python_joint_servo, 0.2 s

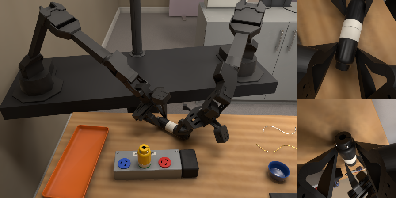R joints 56 36 85 14 28 4, 370 32 27, 20 50 -84, -69 68 25, 37. L joints 34 38 81 40 59 53, 426 87 23, -21 -52 -83, -67 69 -27, 37. Camera 1041 -105 644, -79 10 -60, 14 99 -1
right.servo_j([0.976, 0.620, 1.479, 0.252, 0.497, 0.067])
right.gripper.move(0.037)
left.servo_j([0.594, 0.667, 1.418, 0.697, 1.038, 0.925])
left.gripper.move(0.037)

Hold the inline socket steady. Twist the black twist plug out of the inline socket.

right.servo_j([0.977, 0.620, 1.479, 0.249, 0.497, 0.071])
right.gripper.move(0.033)
left.servo_j([0.594, 0.668, 1.417, 0.697, 1.039, 0.924])
left.gripper.move(0.033)
